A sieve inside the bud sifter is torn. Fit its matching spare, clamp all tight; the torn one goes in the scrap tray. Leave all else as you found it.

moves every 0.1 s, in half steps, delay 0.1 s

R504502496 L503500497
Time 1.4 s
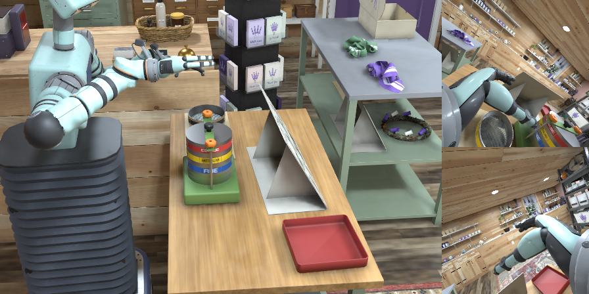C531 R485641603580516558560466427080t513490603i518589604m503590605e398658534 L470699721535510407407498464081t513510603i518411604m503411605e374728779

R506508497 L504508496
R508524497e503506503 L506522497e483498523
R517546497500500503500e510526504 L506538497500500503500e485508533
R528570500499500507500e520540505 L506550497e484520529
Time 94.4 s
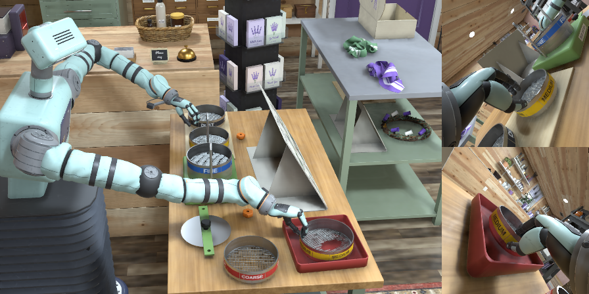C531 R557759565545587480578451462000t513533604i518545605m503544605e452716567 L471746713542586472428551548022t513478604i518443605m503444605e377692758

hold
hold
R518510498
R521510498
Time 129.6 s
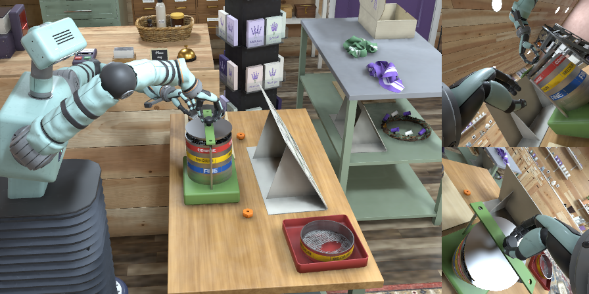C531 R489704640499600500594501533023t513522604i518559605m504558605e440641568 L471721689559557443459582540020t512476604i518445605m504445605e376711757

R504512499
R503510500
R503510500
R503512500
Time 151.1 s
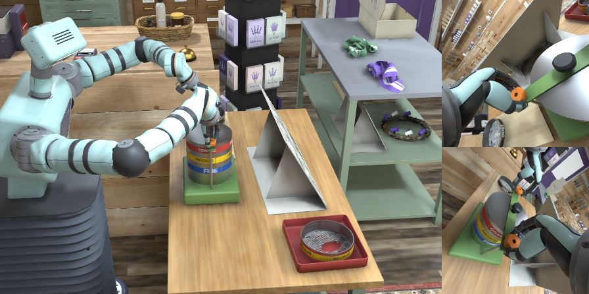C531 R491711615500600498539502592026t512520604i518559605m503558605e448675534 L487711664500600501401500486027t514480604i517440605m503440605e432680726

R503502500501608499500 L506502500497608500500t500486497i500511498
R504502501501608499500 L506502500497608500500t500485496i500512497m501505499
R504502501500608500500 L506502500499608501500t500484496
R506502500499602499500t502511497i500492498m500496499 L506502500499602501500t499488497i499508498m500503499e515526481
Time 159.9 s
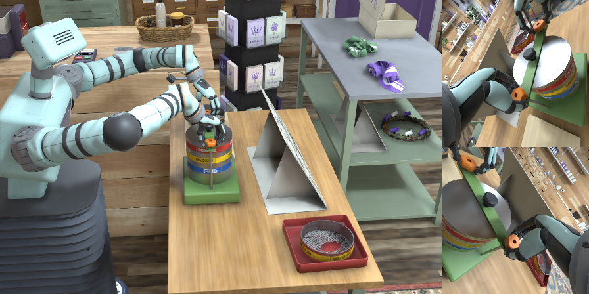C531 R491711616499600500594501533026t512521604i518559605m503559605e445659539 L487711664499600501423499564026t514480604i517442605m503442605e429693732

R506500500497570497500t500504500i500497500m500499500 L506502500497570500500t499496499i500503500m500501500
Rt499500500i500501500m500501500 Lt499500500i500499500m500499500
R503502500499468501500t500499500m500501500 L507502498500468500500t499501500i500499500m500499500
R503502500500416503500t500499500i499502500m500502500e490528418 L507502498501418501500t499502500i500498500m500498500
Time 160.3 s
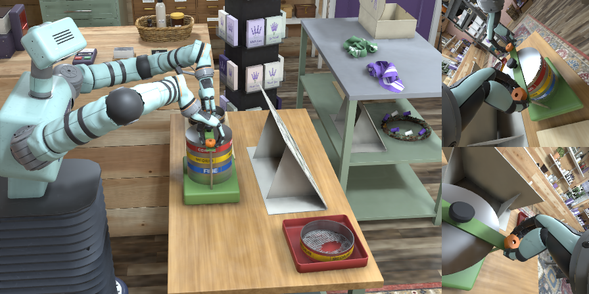C531 R491711616500600500598500482028t511519604i518560605m503559605e445651552 L487711665500600500465500594028t515481605i518441606m503441605e432697728

R503502497501396501500t500498500i500502500m500502500 L504502496500396500500t499502500i500498500m500497500
R503504497500390500500t500498500i500503500m500503500 L503502497499392499500t500503500i499498500m500497500
R504504499500390500500i500502500 L503500497497392500500
R507502498501390501500t501498500i500501500 L504502499499392501500t500502500i500499500
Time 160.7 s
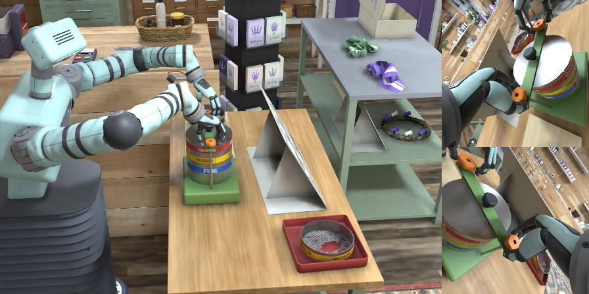C531 R490711616499600499586501551032t511517604i518562605m503562605e445661537 L487711665500600501412500547033t514484605i517438606m503438605e428690732

R507502498501390501500 L506502500500392500500t499501500m500499500
R506504500503390500500t501503500i500497500m501497500 L506502500500390500500t499496500i501504500m500503500
R504504501503390503500t501505500i500495500m501495500 L504502499500390500500t499494500i501506500m500505500
R504502501503396503500m500495500 L504500499503398500500m500505500
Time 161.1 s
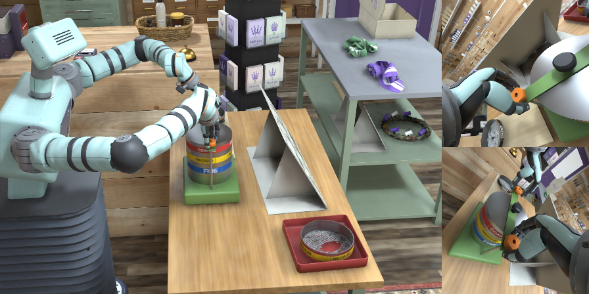C531 R491711615500600499520501598034t512516604i518563605m503563605e448675535 L487711664500600499406499467034t513484605i517438606m503437605e434676723

R506502503503428500500t500501500i500499500m500499500 L504500501503430500500t500497499i500503499m500501499
Rt500507499i500495499m500499499 Lt501491498i499506498m500502499
R503502503499532501500t500513497i500491498m500497499e485496461 L500500500500532503500t502485496i499509497m500503498e489518534
R501502501499584501500m500497499 L501502499500584503500t502484496i499510498m500504499
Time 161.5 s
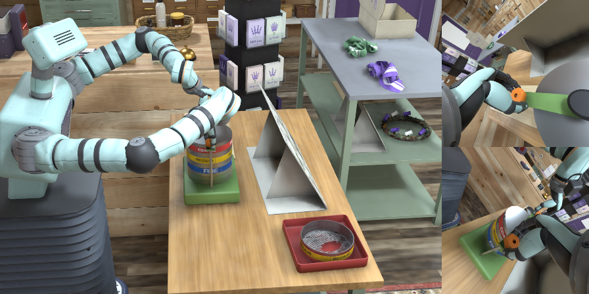C531 R491711615500600501468500595028t513519605i518561605m503560605e453681545 L488711664500600500435500424028t513481604i518441605m503440605e437665711

R501500501499606499500t501510497i499493498 L503502500500606500500t501485496i499512497m501506498
R503500503500608500500t503512497i499492498 L503500503499610499500m501506499
R504502501503608500500t504513497i499491498m500497499 L504502501499610499500t500485496
R501500501501608499500t504514497 L504502501500610500500
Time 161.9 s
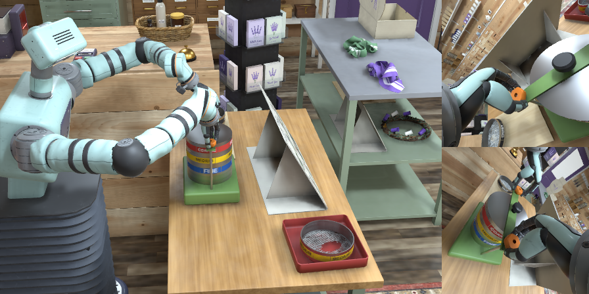C531 R491711615499600498539502592026t511520604i518559605m503559605e447675534 L487711664499600500401499486026t514480604i518442605m503441605e433681726

R501500501501608499500t503516496i499489498m500495499 L504500501500608500500
R504500501501608499500 L504500501497610500500
R504500501500608500500 L507502501497610500500
R504500501499604499500t502511498i500491498m500496499 L507500501497602500500t499488497i500508498m500503499e515524481
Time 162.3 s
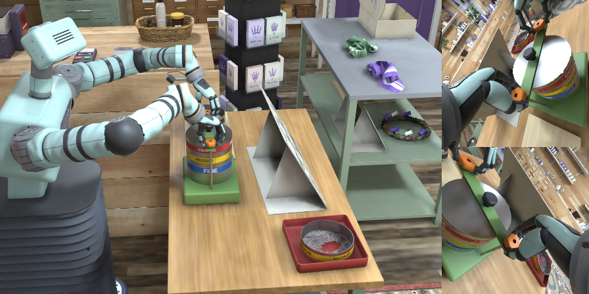C531 R491711615499600500594501533025t512521604i517560605m503559605e445661538 L487711664500600501423499564026t514480604i518442605m503442605e428693732

R504500501497572497500t501504499i500497499m500499499 L506500500499572501500t499496499i500503499m500501499
R504500501497534500500t500499500i500501500m500501500 L507500498500536500500t499500500i500499500m500499500
R504500499499514501500i500502500m500502500 L506500497500514500500t499501500m500499500
Rt501499500i500502500m500502500 Lt499502500i499499500m500498500
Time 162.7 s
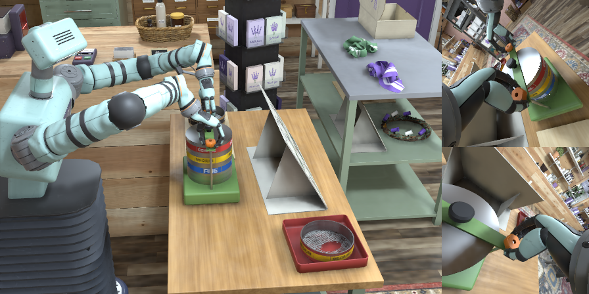C531 R491711615500600500598500480028t511519604i518560605m503559605e446653551 L487711665500600500467500595028t516481604i518441605m503441605e432697727

Rt501498500i500503500m500503500 Lt499502500i500498500m500497500
Rt500498500m500503500 Lt499503500i500496500m500496500
Rt500498500 Li500497500
Lt499501500
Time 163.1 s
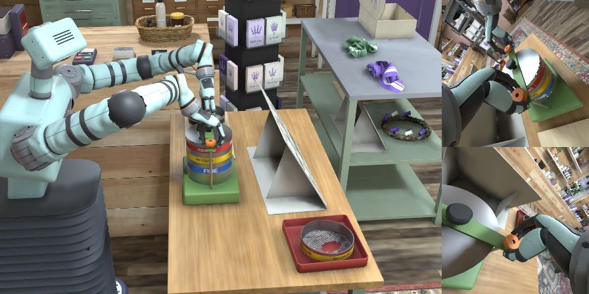C531 R491711615500600500597500478033t511517604i518563605m503562605e446653552 L487711665500600500469500595033t515484605i518438605m503438605e432697727

R503504500t501498500
Lt499500500
R503504500m501500500 Lt499500500
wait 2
R503504500500454500500 L506502500500454500500
R503504500500408500500 L506502500500408500500
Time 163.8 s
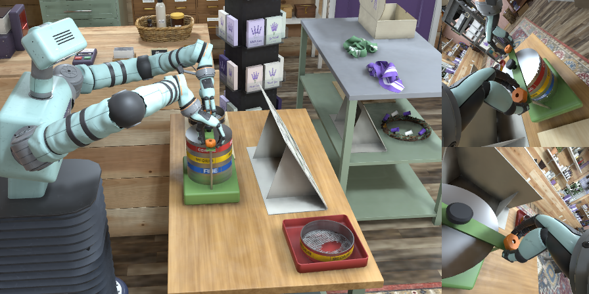C531 R491711615500600500597500478036t512515604i518564605m504563605e446653552 L487711665500600500469500595036t513485605i518437605m503436605e433697727

R503502497501392501500 L501502496500394500500
R503502497501390501500e486546422 L501502496500392500500e485452519
R506502497503390500500 L504502499499392499500
R507502498503390500500 L506504500499392499500
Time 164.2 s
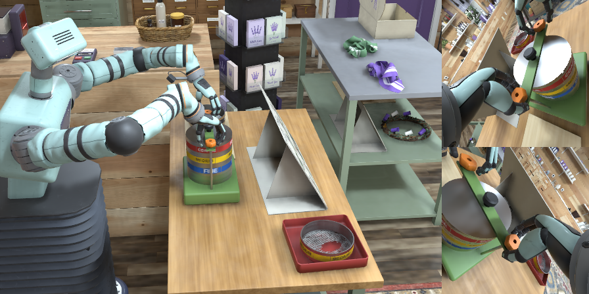C531 R490711615499600499586501551036t512515604i518564605m504563605e446664536 L487711664499600501412499547036t513485605i518436605m503436605e429690732

R507504501501392501500 L506504500500392500500
R506504500501392501500t500503500i500497500m500497500 L504502499500392500500t500497500i500503500m500503500
R506502500501390501500t500505500i500495500m500495500 L504500499500390500500t500495500i500505500m500505500
R504500501501396501500i500495500m500495500 L504500501501396501500t500495500i500505500
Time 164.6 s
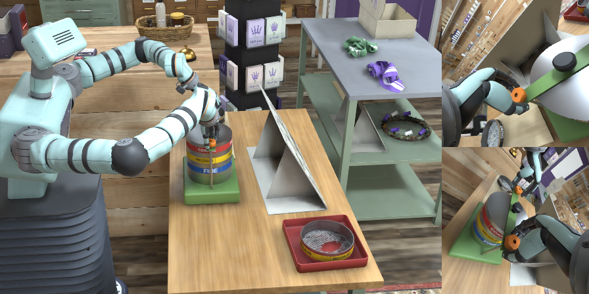C531 R491711615500600499520501598035t512516604i518563605m504563605e449677535 L487711664500600499406500467035t513484605i518437605m503437605e434677723

R503502503501428501500t500502500i500498500m499500500 L504500501503430500500t500499500i500501500m501500500
Rt501504499i500497499m500499499 Lt500494499i500504499m501501500
R504502501500534500500t501510498i500493498m500497499 L501502499501534501500t501487497i500507498m500503499
R504502501500586500500t501510498 L503502500500584503500t501484496i500509498m500505499
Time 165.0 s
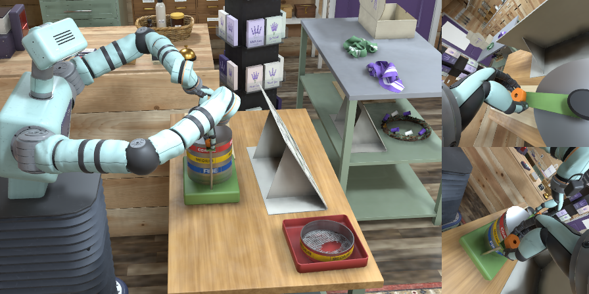C531 R491711615500600500468500595029t513519604i518560605m503560605e453682545 L488711664501600500435500424029t513482605i518441605m504440605e438665711

R503502503500606500500t501511497i499493498e459446422 L501502501499604501500m500505498
R503500503500608500500t502512497i499491498m500496499 L503502503499608499500t500485496i499511497m500506498
R504500501500608500500t502514497i499491498 L503502503500610500500e460568567
R504502501501608499500 L504502501500610500500
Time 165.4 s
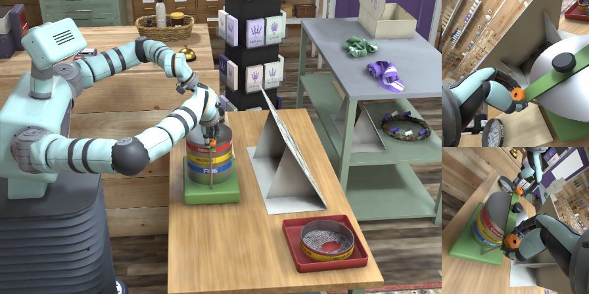C531 R491712615500600498539502592026t512520604i518559605m503559605e447674534 L487711664500600500401500486026t514479604i518442605m503441605e433681726

R503502500501610499500t502515497i500489498m500494499 L506502503499610501500
R503500500501610499500t502515496 L506502503499610501500
R504500501501608499500 L507502501497610500500
R504502501499602499500t501510497i499491498m500495498 L507502501497602500500t498488497i500508498m501504499
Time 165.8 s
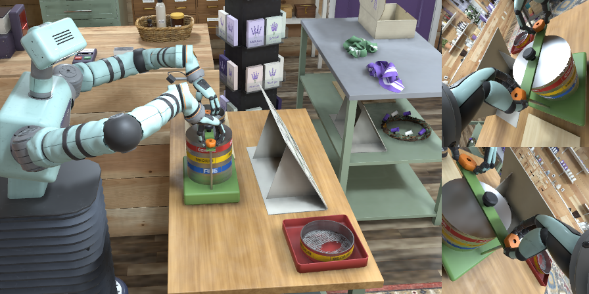C531 R491711615499600500595501533026t512521604i519560605m503559605e445659539 L487711664499600501423499564026t515480604i517442605m503441605e429693732

R506500500499572499500t500504499i499497499m500499499 L507500501497570500500t499496499i500503500m500501500
Rt500499500i500501500m500501500 L507500498499528499500t499500500i500499500m500499500
R503502500500466500500i500502500m500502500 L507502498500468500500t499501500i500499500m500499500
R501502499499416501500t501500500i500503500m500503500 L506502500501418501500t499501500i500498500m500498500e471478539
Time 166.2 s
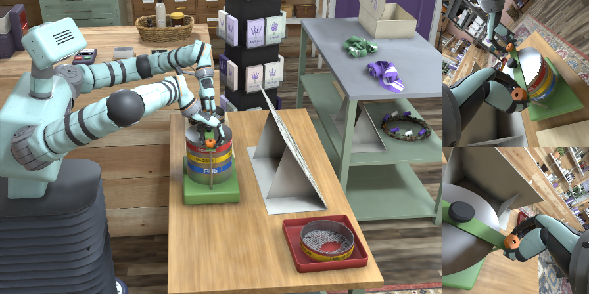C531 R491711616500600500598500481028t512519604i518560605m503559605e445652552 L487711665500600500465500594028t516481605i518441605m503441605e432697728

R503502497500396500500t500499500i500503500m500503500 L503502497500398500500t499502500i500498500m500497500
R504504499500390500500t500498500i500503500m500503500 L504502496499392499500t500503500i499498500
R504504499501390501500t500498500i500501500 L504502499500392500500i499499500
R504502499501390501500t500497500 L504502499499392501500t499502500i500499500m500499500
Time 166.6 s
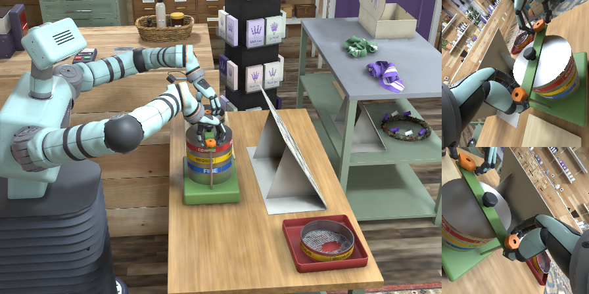C531 R490711616500600499586501551033t512518604i518564605m503563605e445663536 L487711664500600501412500547033t515483605i518438605m503438605e428690732

R506502500503390500500 L506502500499390499500m500499500
R507502501503390500500t500503500i499497500m501497500 L506502500500390500500t498497500i501503500m500503500
R506502500501390501500t501505500i499495500m501495500 L506500500501392501500t498495500i500505500m500505500
R506502500501396501500i500495500m500495500 L503500500503398500500t499495500i500505500
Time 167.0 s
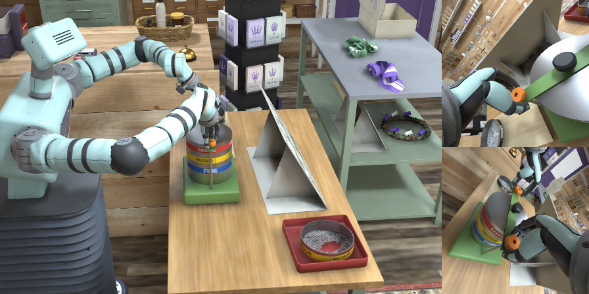C531 R491711615500600499520501598034t512516604i518563605m503564605e449677535 L487712664500600499406499466034t514484605i518438605m503438605e434677723

R506502503501428501500t501500500i500499500m500500499 L504500501503430500500i500502500m500501500
Rt500505499i500496499m500499499 Lt501492498i500505498m500501499
R503502503500532500500t500512497i500493498m500497499 L501502499501532501500t503485497i500508498m500503499
R503502503500584500500t499508498i500495499m500498500e466464423 L501502499499584501500t503491498i500504499m500501499e479558574
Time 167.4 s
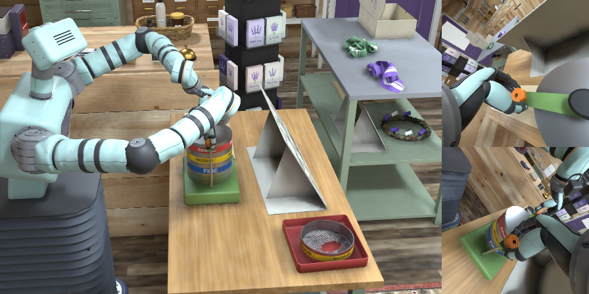C531 R491711615500600500469500595029t514519604i518560605m503561605e453682545 L488711665500600500434500424028t512482605i518441605m503441605e437665711

R503502503500604500500t500506499i500497500 L503502500499604501500t502491498i499506499m500502500
R504502501500608500500t501508498i499496499 L504502501499608499500t502490497i499509498m501503499
R504502501501608499500t501510498i499495499m500498499 L506502500499608499500t500489497i499510498m501504499
R504502501501608499500t502511498i499494499m500497499 L504502501500610500500t500487497i500510498
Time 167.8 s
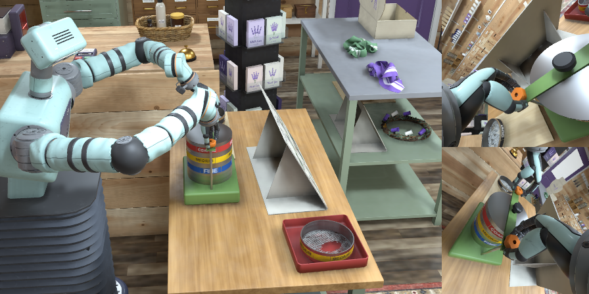C531 R491711615500600498540502592027t512520604i518559605m503560605e447673534 L487711664500600500401500486027t514480604i518440605m503441605e433682726

R504502501503608500500t502513497i499493498m500496499 L504502501499608501500t500486496i500510497
R506502500501608499500t502514497i499491498 L506502500499608501500t499484496i500512497m500505499e488542516
R506502500500608500500e491422569 L506502500499608501500
R506500500499604499500t501510498i500493499m500496499 L506500500499602501500t499488497i499508498m500504499
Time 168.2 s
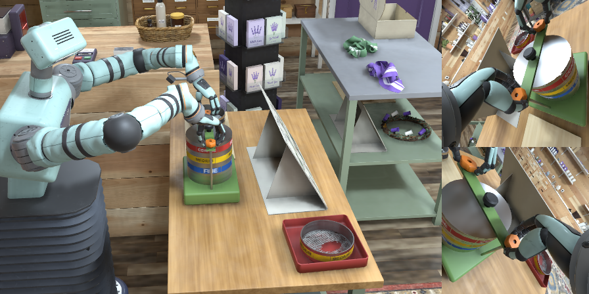C531 R490712616499600500594500533026t512521604i518560605m503560605e445659539 L487711665500600501423499564026t515480604i518441605m503442605e429694732

R506500497499572499500t500503500i500498500m500499500 L507500498499572501500t500496499i499503499m500501499
R504500499497536500500t500499500i500501500m500501500 L507502498499536501500t500501500i500499500m500499500
R503500497497514500500t500499500i500502500m500502500 L506502497499514501500t499501500i500499500m500498500
Rt500499500i500502500m500502500 Lt499502500i500499500m500497500
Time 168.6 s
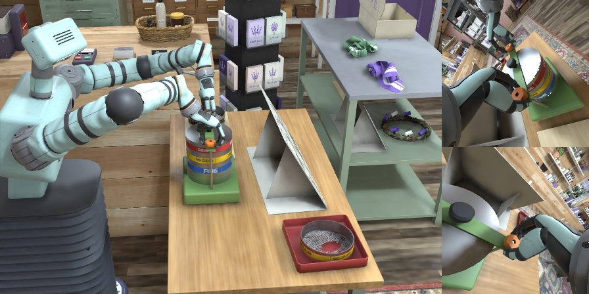C531 R491711616500600501598500479028t512519605i518560605m503561605e445650553 L487711665501600500468500595028t516481604i518440605m503441605e432697727

Rt500498500i500502500m500502500 L503502497t499502500i500498500m500497500
Rm500501500 Lt499502500i500498500
R504504501500498500500 L504502499501492501500
R504504501500488500500t500498500 L506502500501460501500t499501500m500499500
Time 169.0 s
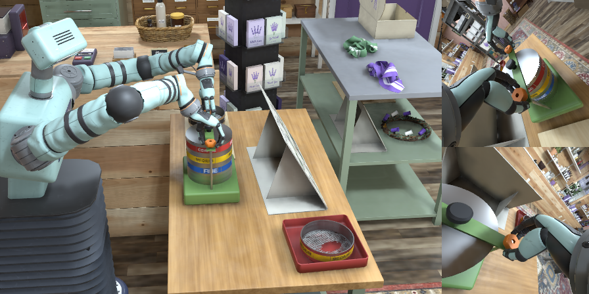C531 R491711615500600500598500478032t512518604i518563605m503563605e444650553 L487711665500600500470500595033t515483605i518438605m503438605e432697727

R504504499501476501500t501498500 L504502499500428500500t499501500
R504504499501470501500m500501500 L501502499500414500500t498501500i500499500m500499500e471474536
R503502500500470500500t501503500i500497500m500497500 L503502497500412500500t498497500i500503500m500502500
R503504500500470500500t500505500i500495500m500495500 L503502497499412499500t499495500i500505500m500504500
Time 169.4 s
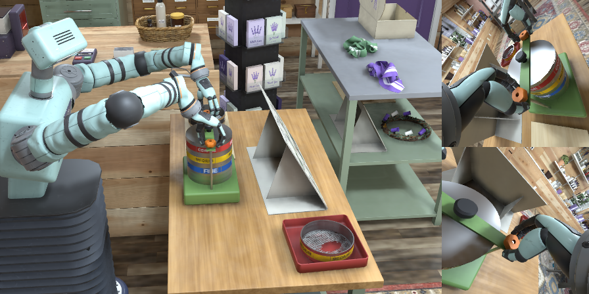C531 R491711615500600500600500493035t513516604i518563605m503563605e445652549 L487711665500600501430499571035t514484605i518437605m503437605e429694732

R504506499501470501500t500505500i500495500 L504502499499416499500i500505500m500504500
R506504500501474501500t500502500i500498500m501500500 L506502497499440499500t500499500i500501500m500499500
R504504499500484500500t500508498i499494498m501499499 Lt501493499i499503499m501500500
R504502501500502500500t501514497i499491498m500497499 L503502500500526503500t501486497i499507498m500502499
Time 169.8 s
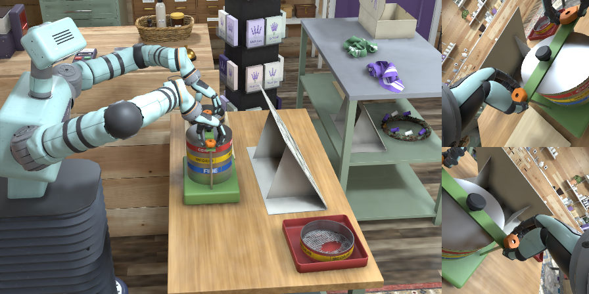C531 R491711615500600500599500515028t513519605i518560606m503559605e445656543 L487711664501600500402501521029t512482605i518441605m503440605e429687731

R504502501500520500500t501515496i500490497 L504502501500568503500t502483496i499509498m500504499
R504502501500530500500t501516496i500488497m500495499 L504504501500588500500t501485496i500509498m500504499
R504502501500532500500 L504502501500592500500t500484495i500511497m500505499e494532506
R506502500500530500500 L506502500499590501500
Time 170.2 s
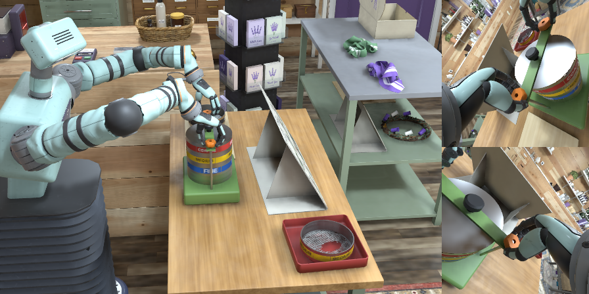C531 R491712615500600500600500504026t512521604i518559605m503559605e445654546 L487711664500600501418499557026t514480604i517441605m503441605e428691732

R506502500500528500500t502512497i499491498m500497499 L507502498497586500500t499488497i500508498m500504499
R503502500500526500500t501504500i500497500m500499500 L507502498499560499500t500496500i500502500m500501500
R504502499500520500500t501500500i500501500m500501500 L507502498500532500500t499500500i500499500m500499500
R503502500499510501500t501499500i500502500m500502500 L506502497500514500500t499501500i500498500m500498500
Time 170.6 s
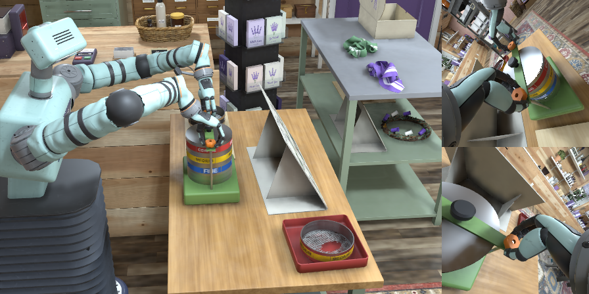C531 R491711615500600500598500482026t511520604i518559605m503559605e445651552 L487711665500600500463500593027t515481604i518442605m503441605e431697728

Rt501499500i500502500m500502500 Lt499501500i500498500m500497500
Rt501498500i500502500m500502500 Lt499501500i500497500m500496500
Rt500497500i500502500m500502500 Lt499501500m500498500
Rt500498500
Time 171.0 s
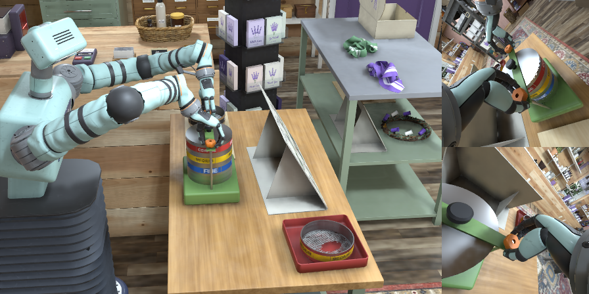C531 R491711615500600499598500478031t511518605i519562605m503561605e445650553 L487711664500600500469500595032t515483605i518439605m503438605e432697727

R506504500500494500500t501498500m500502500 L506502500500494500500t498501499i500498500m500499500
R503504500501460501500t501497500i499502500m500503500 L504502501501458501500t498504499i500497500m500498500
R503504500501422501500i499502500 L503504500501420501500t498504499m500497500
R503502497501406501500m500502500 L503502497500402500500t499502500
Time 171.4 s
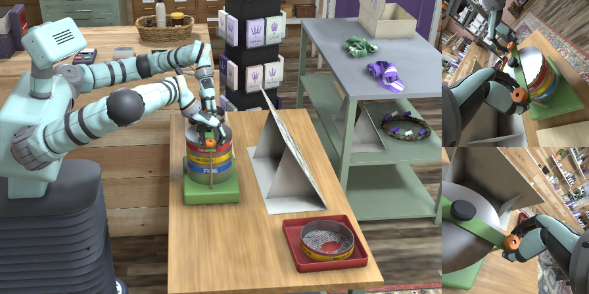C531 R491712616499600499600500491036t512515605i518564605m503564605e445652550 L488711665500600501456499590036t514485604i518436605m503437605e431696729

R503502497501402501500i500501500 L503500497499400499500e481458523
R504502499503402500500 L504502499499400499500
R504504499503402500500 L506502500499400499500
R506504500501402501500 L504502501500400500500
